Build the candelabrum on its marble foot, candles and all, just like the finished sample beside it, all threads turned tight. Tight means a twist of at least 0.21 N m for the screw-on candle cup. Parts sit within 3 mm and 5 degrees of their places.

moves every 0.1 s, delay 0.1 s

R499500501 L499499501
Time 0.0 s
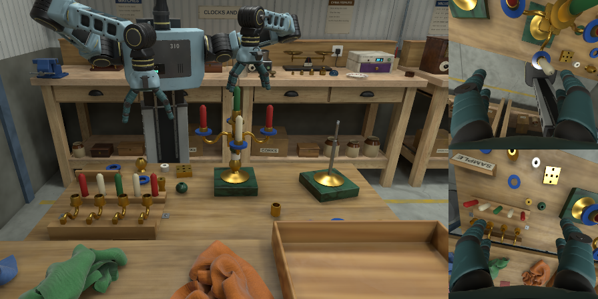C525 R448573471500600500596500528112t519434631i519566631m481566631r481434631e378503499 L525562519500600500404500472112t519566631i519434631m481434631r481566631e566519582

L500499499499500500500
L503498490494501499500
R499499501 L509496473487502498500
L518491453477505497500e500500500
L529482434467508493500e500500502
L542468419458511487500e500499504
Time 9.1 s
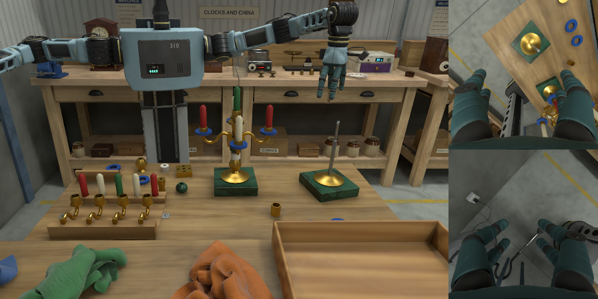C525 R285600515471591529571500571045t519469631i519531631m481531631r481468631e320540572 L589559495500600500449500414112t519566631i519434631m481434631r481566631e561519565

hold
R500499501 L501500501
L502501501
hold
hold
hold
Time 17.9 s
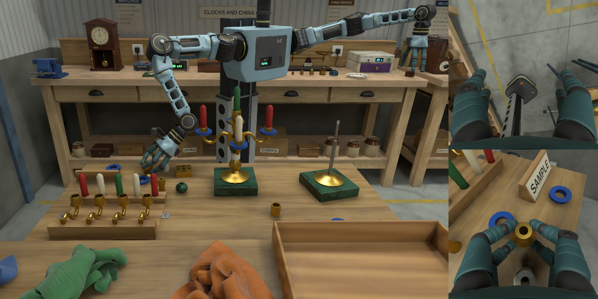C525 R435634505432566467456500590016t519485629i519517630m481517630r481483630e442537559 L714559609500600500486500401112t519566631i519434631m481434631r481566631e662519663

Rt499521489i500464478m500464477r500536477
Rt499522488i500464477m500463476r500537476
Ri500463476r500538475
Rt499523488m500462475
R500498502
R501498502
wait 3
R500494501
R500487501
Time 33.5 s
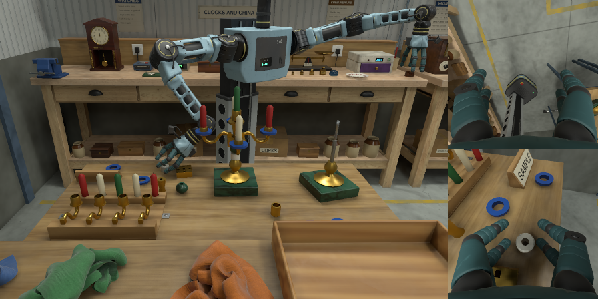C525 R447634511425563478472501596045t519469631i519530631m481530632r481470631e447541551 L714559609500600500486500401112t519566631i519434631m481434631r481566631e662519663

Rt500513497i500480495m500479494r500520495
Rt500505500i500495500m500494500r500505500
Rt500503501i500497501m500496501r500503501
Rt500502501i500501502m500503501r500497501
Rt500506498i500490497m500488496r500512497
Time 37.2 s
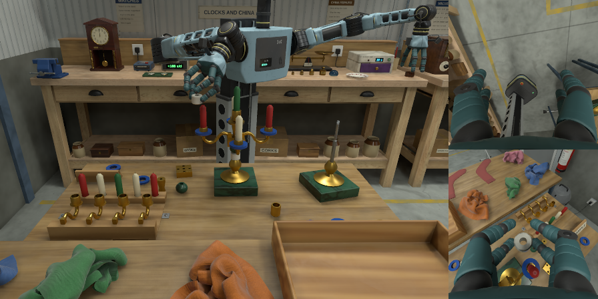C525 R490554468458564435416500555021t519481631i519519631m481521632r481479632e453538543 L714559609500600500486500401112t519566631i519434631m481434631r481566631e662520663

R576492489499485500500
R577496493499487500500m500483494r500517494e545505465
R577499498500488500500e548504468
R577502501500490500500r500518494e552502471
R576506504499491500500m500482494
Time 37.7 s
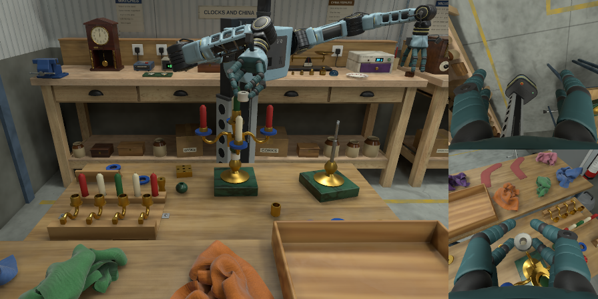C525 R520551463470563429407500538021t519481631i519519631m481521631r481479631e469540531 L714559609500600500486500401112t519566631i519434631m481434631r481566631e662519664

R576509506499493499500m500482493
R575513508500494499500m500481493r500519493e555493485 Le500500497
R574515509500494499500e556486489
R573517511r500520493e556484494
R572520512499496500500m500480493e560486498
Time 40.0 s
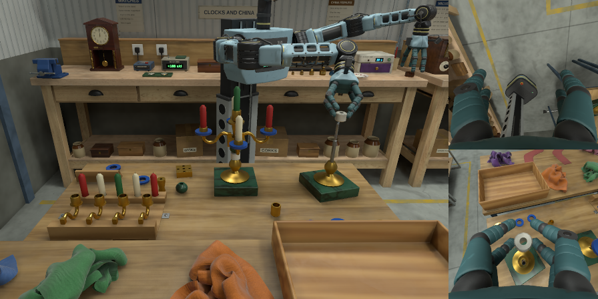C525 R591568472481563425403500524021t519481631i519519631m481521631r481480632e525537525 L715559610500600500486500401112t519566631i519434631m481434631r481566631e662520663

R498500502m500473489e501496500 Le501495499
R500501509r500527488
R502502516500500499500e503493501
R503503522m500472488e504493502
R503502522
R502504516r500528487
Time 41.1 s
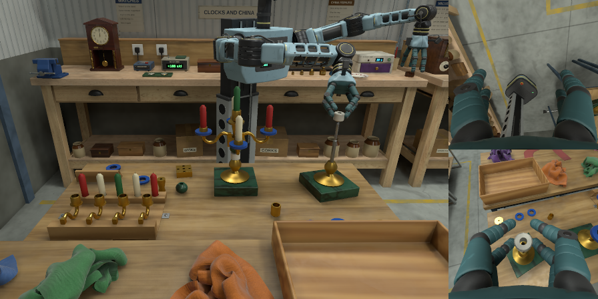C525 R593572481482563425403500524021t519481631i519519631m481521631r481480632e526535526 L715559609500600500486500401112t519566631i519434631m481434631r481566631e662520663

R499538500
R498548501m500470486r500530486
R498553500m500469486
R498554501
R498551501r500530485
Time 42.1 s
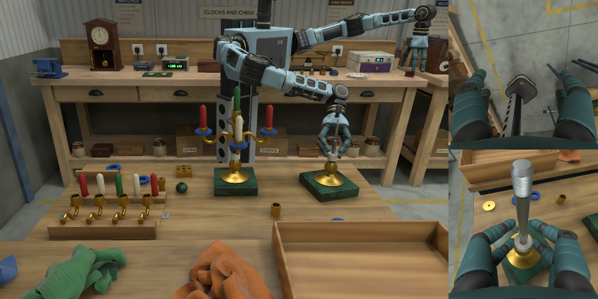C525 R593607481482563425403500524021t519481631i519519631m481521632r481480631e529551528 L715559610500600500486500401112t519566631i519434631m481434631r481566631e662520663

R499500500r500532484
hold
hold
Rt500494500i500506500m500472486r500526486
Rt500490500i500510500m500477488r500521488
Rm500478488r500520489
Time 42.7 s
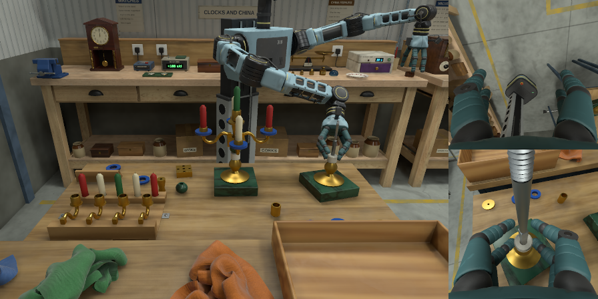C525 R593607481482563425403500524026t519478631i519521631m481520631r481480631e530551528 L715559610500600500486500401112t519566631i519434631m481434631r481566631e662520663

Rm500480489r500519490
Ri500503500m500482490r500518491
Rm500483492r500516492
Rm500485493r500515493
Rm500486494r500514494
Rm500487495r500513496
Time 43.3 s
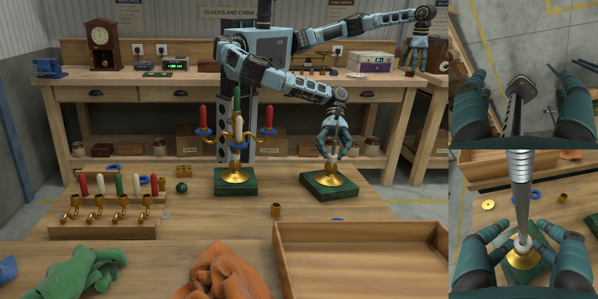C525 R593607480482563425403500524041t519471631i519529631m481521629r481479629e529551528 L715559609500600500486500401112t519566631i519434631m481434631r481566631e662520663

Rm500489496r500511497
Rm500490497r500510498
Rm500492497r500509498
Rm500493498r500508498
Rm500495499r500506499
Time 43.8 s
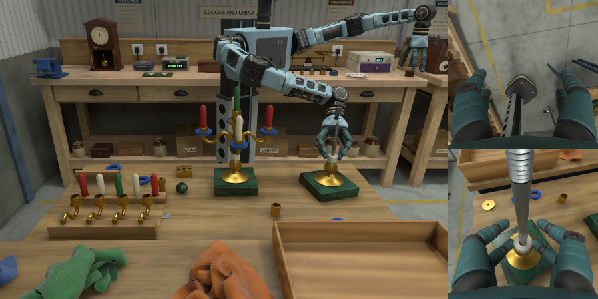C525 R593607480482563425403500524041t519471631i519529631m481521629r481478629e529551528 L715559609500600500486500401112t519566631i519434631m481434631r481566631e662520664

Rm500496499r500505499
Rm500497500r500504500
Rm500498500r500502500
Rm500499500r500501500
Rm500501500r500499500
Rm500502500r500499500
Rm500503500r500498500
Rm500504501r500496501
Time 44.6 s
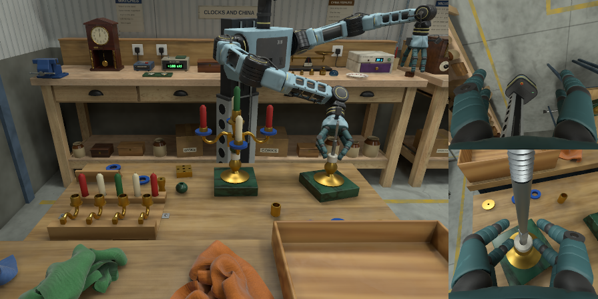C525 R593607481482563425403500524041t519471631i519529631m481524630r481477630e530551528 L715559610500600500486500401112t519566631i519434631m481434631r481566631e662520663

Rm500505501r500495501
hold
Rr500497500
hold
hold
R499495505
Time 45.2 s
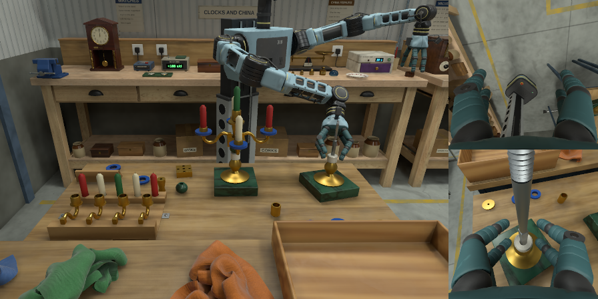C525 R593607481482563425403500524041t519471631i519529631m481529631r481471631e530551528 L715559610500600500486500401112t519566631i519434631m481434631r481566631e662520663

R501489510
R502483515
R503478518
R504470525
R504460530e505476500
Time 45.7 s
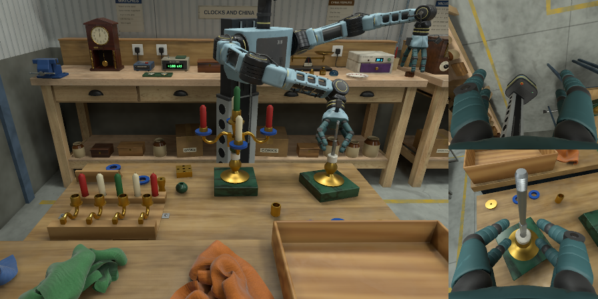C525 R594601486482563425403500523041t519471631i519529631m481529631r481471631e529549527 L715559610500600500486500401112t519566631i519434631m481434631r481566631e662520663

R500450530501498500500e498469497
R494444525502496500500e491466496
R484445513504493499500
R475449498504491499500t500495500i500505500m500505500r500495500
R463456480505489500500
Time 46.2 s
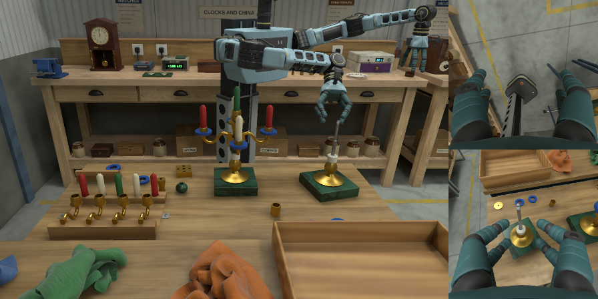C525 R592578496489566425401501516043t519470631i519529631m481529631r481471631e522535524 L715559610500600500486500401112t519566631i519434631m481434631r481566631e662520663

R453463466506487500500
R447471457507487500500
R444478452507486500500
R442484450506487500500
R441488450506487500500
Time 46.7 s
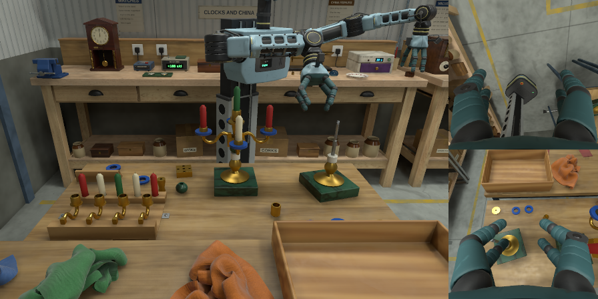C525 R573566480502572431400500497051t519466631i519533631m481533631r481467631e498531522 L714559609500600500486500401112t519566631i519434631m481434631r481566631e662520663

R440492451505487501500
R439494452505488501500
R438497454505488501500
R437499455505488501500
R435501458504488501500
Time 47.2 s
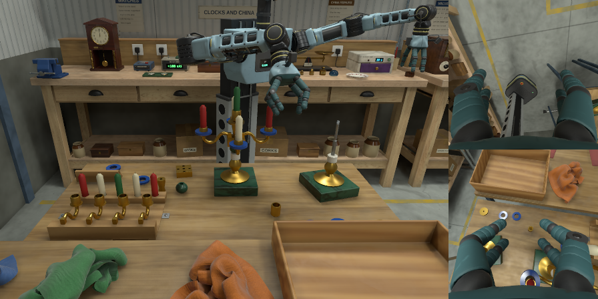C525 R547563458514578439402501478051t519466631i519533631m481533631r481467631e475534528 L714559609500600500486500401112t519566631i519434631m481434631r481566631e662520663

R434502460504489501500
R432504464504489502500e485502509
R431506467504489502500e490499507
R430509472504489502500
R429513476504489502500
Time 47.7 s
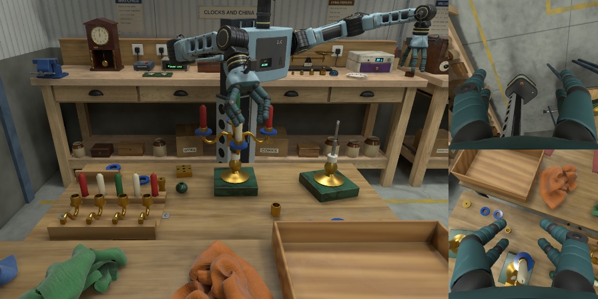C525 R518565441522583448408501462051t519466631i519533631m481533631r481467631e466536533 L714559609500600500486500401112t519566631i519434631m481434631r481566631e662520663

R429518483504489503500
R430524489503489503500
R433532499503489503500
R437538509504489503500
R446545521504489504500
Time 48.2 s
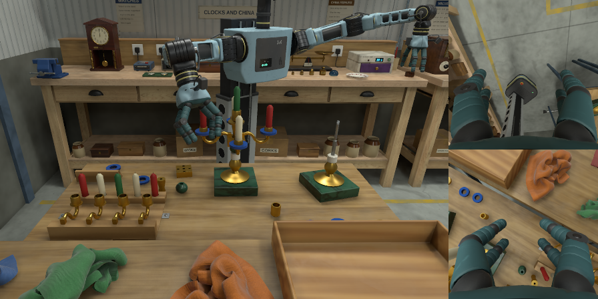C525 R485578436528587459416501445051t519466631i519533631m481533631r481467631e463538535 L714559609500600500486500401112t519566631i519434631m481434631r481566631e662520663

R455549530503489504500
R468553539503490503500
R477555545503491503500
R487555549503492502500
R494554551503493502500
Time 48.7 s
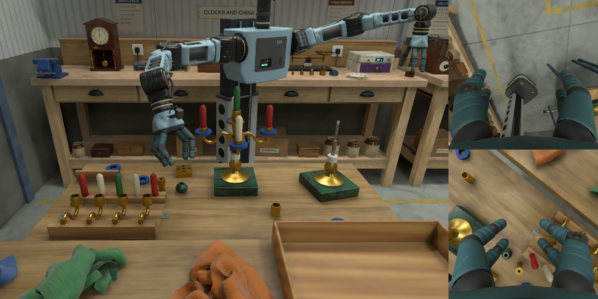C525 R471601452529590467425499434051t519466631i519533631m481533631r481467631e451541546 L714559609500600500486500401112t519566631i519434631m481434631r481566631e662520663

R500551551502494501500e480501528 Le500500498
R503546548502495501500
R505536539502496500500
R505526529502497500500
R503514516
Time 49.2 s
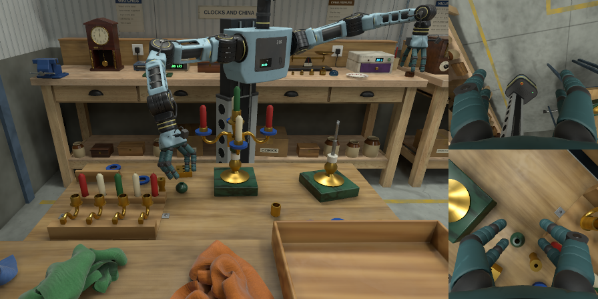C525 R471620470529591471430500428051t519466631i519533631m481533631r481467631e444540556 L714559609500600500486500401112t519566631i519434631m481434631r481566631e662520663

R502506508
hold
hold
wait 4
R501499501
hold
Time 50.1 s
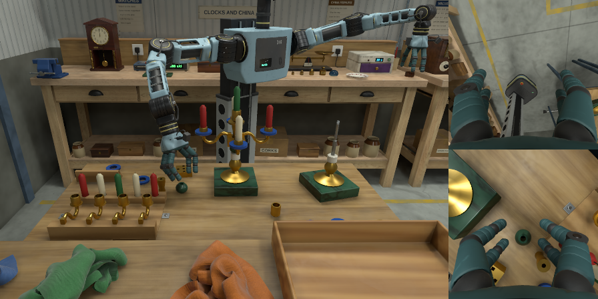C525 R472622472530591472431501428051t519466631i519533631m481533631r481467631e444540557 L714559609500600500486500401112t519566631i519434631m481434631r481566631e662520663

hold
hold
R501507501
R502516501499500501500
R502525502
R501529501
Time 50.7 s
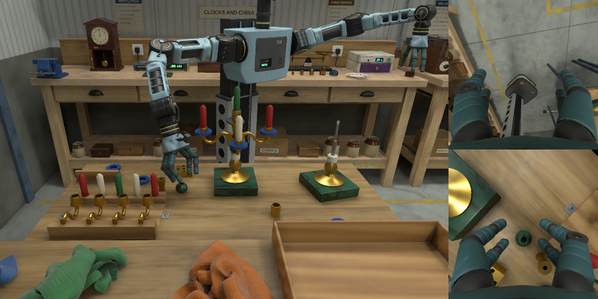C525 R472625472529591472431500428051t519466631i519533631m481533631r481467631e445541555 L714559609500600500486500401112t519566631i519434631m481434631r481566631e662520663

R499526501500500500500
R499519501
R499510501
hold
hold
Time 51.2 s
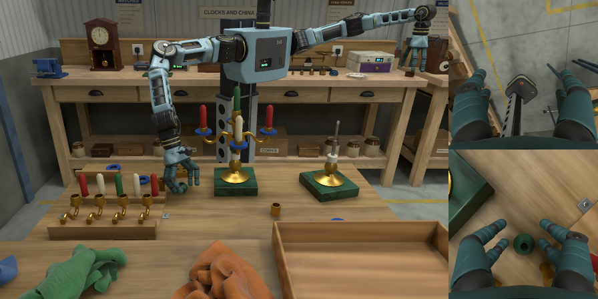C525 R472634472529591472431500428051t519466631i519533631m481533631r481467631e447542551 L714559609500600500486500401112t519566631i519434631m481434631r481566631e662520663

Rt500506500i500494500m500494500r500506500
Rt500503500i500496500m500496500r500504500
Rt500513498i500480496m500480496r500520496
Rt500505500i500495500m500495500r500505500
Rt500505500i500496500m500501500r500504500
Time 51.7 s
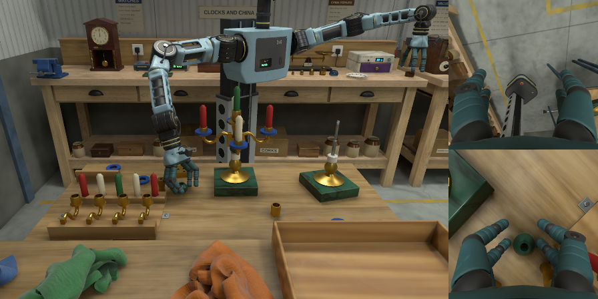C525 R472635472529591472431500428039t519472631i519527631m481527631r481473631e447542551 L714559609500600500486500401112t519566631i519434631m481434631r481566631e662520663

Rt500503500i500495500m500492499r500508499
Rt500516495i500476491m500473491r500526491
Rt500525488i500463479m500458479r500540479
Rt500520491i500470483m500461481r500537481
Rt500488505i500519507m500498500r500501501
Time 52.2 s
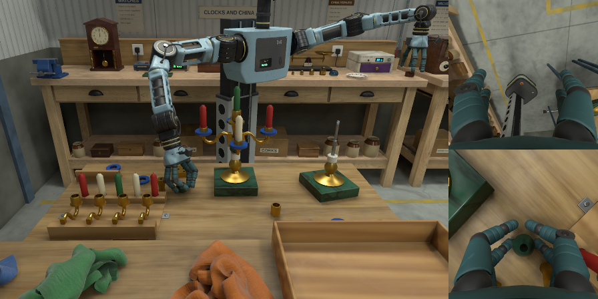C525 R472635472529591472431500428000t519491625i519502622m481524631r481476631e447542551 L714559609500600500486500401112t519566631i519434631m481434631r481566631e662520663

Rm500498501r500502501
Rm500497501
Rm500495500
Rm500494499r500505499
hold
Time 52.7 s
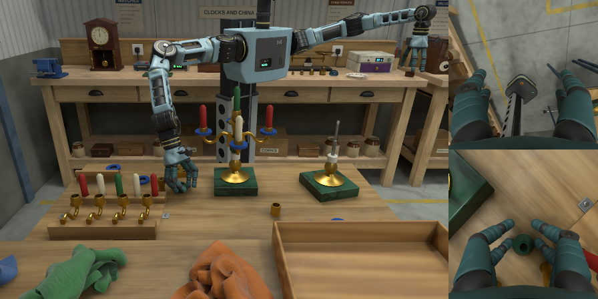C525 R472634472529591472431500428026t519478631i519521631m481526632r481474632e447542551 L714559609500600500486500401112t519566631i519434631m481434631r481566631e662520663

Rm500493498r500506499e499505502 Le500501499
Rr500507499
Rm500492498e498511506
Rr500508498e498512505
Re497515508
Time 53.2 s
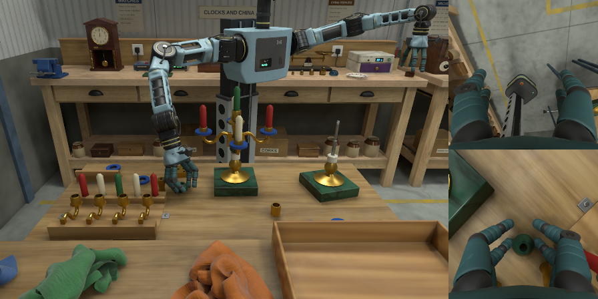C525 R472635472529591472431500428028t519478631i519522631m481525632r481475632e446544552 L714559609500600500486500401112t519566631i519434631m481434631r481566631e662520663

Rm500491498r500509498e498516506
Re498518507
Rm500490497e498521510
Rr500510497e499524511
Rm500489497e501528510
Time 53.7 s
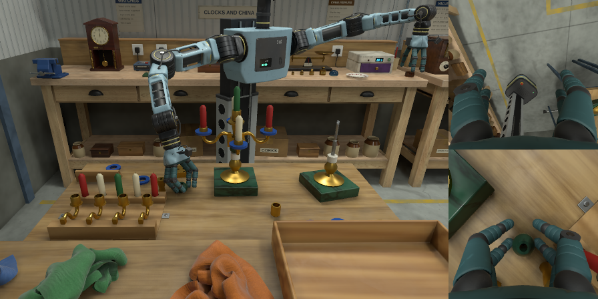C525 R472635472529591472431500428028t519478631i519522631m481525632r481475632e445551556 L714559609500600500486500401112t519566631i519434631m481434631r481566631e662520663

Rm500489497r500511497e502523509
Rm500488497
Rr500511497
Rm500487497r500512497
Rm500487496
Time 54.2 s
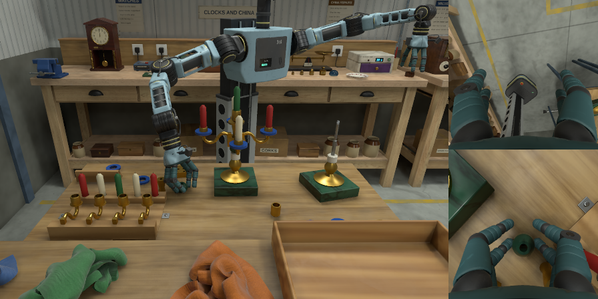C525 R473635472529591472431500428028t519478631i519522631m481525631r481475631e445559560 L714559609500600500486500401112t519566631i519434631m481434631r481566631e662520663

Rm500486496
R499499501r500513496
R499493501m500486496
R500486501m500485496r500514496
R500480501
R500479501
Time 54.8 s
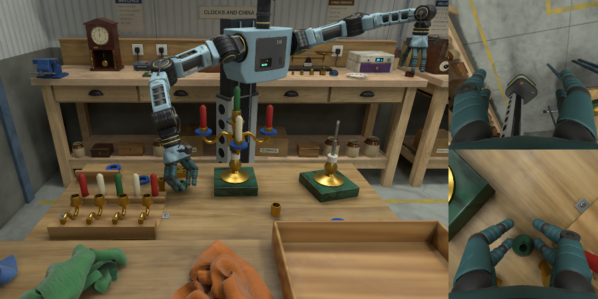C525 R472632472529591472431500428028t519478631i519522631m481525631r481475631e445559560 L714559609500600500486500401112t519566631i519434631m481434631r481566631e662520663

R500484501m500484496r500515496
R500491501m500484495
Rr500516496
Rm500483495
R500499501r500517495
Rm500483495
